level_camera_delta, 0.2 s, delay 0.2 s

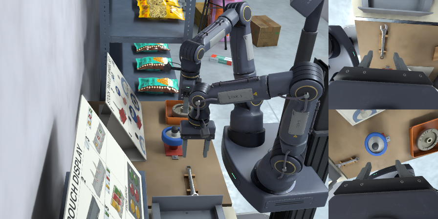R 135 830 1392, 0 100 0, 17 0 99, 70. L 154 873 1147, 0 100 0, -100 0 -7, 60. Camera 1025, 3 52 85, 100 -6 0

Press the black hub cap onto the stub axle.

done
